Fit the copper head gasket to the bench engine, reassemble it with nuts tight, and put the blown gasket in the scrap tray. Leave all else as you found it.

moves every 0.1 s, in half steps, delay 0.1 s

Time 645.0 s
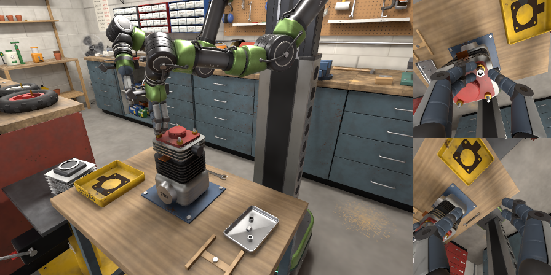C525 R431554458500600500472500596070t500455645i512543647m488543646e494535514 L461567419496600496443501582019t500519645i512482647m488482647e552517439

L499498498506368500500m500501500
L500498500504404500500
hold
L503498501
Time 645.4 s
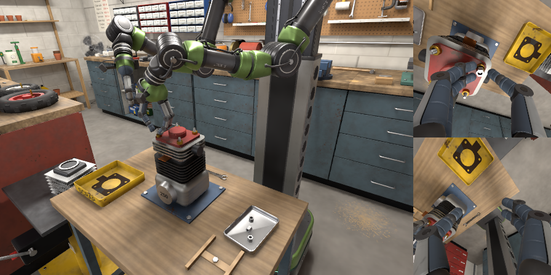C525 R431554458500600500472500596070t500455645i512543647m488543646e494535514 L461567419500600498404500528019t500519645i512482647m488483647e558523444

hold
hold
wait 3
L503500501
hold
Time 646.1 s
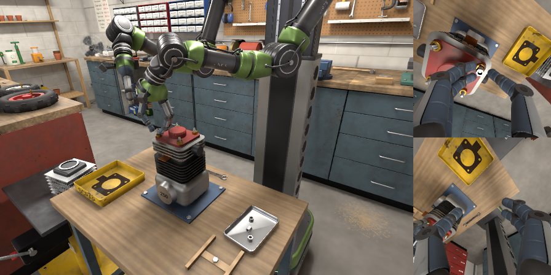C525 R431554458500600500472500596070t500455645i512543647m488543646e494535514 L460567419500600498403500524019t500519645i512482647m488483647e558524445

L503500501
hold
hold
L506500500502456499500t500495500i500505500m500505500
L506500498504422500500
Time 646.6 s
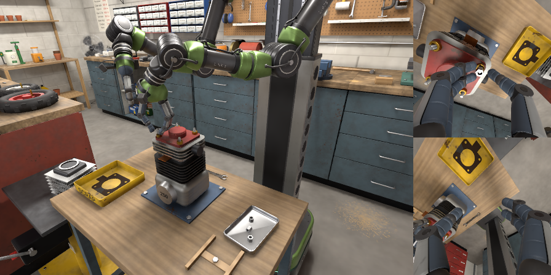C525 R431554458500600500472500596070t500455645i512543647m488543646e494535514 L460567419500600498403500524019t500518645i512482647m488483647e558523445

L504498498503422501500t500495500i500506500m500505500
Lt500495500i500506500m500505500
L503498501501484502500t500495500i500506500m500505500
L502500499500508500500t500495500i500503500m500506500
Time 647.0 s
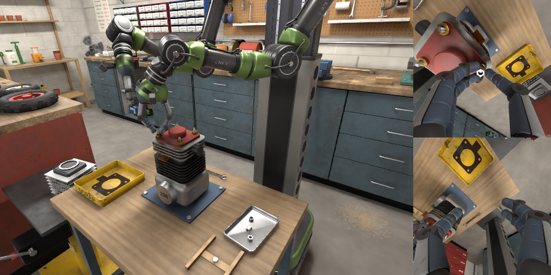C525 R431554458500600500472500596070t500455645i512543647m488543646e494535514 L461567418500600500401500488006t500512646i512489647m488489647e560525447

L503500501498550501500t500501500i500500499m500506500
L503500503496594500500t500496498i500504498m500502499
L504500505494628500500t500492496i500508497m500504497
L504498505493642503500t500486494i500511496m500505497
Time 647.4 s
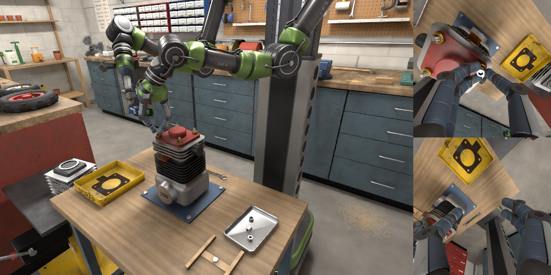C525 R431554458500600500472500596070t500455645i512543647m488543646e494535514 L461567419501600498401501517003t500512646i512490647m488493647e559524446

L504496505494646507500t500486494i500511496m500507497
L507496506497648508500
L508496503499648507500m500507497
L509496501500648506500
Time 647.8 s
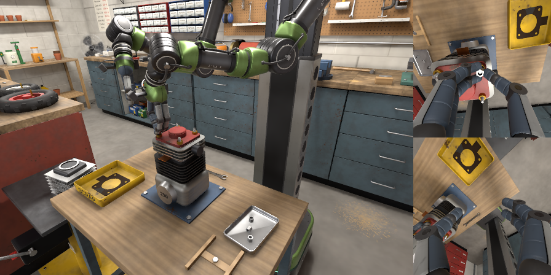C525 R431554458500600500472500596070t500455645i512543647m488543646e494535514 L461567419496600496445501583000t500509645i512491647m488494646e554519441

L508496499500648506500
L508496499503640507500
L506494500504602505500
L504494500503558503500
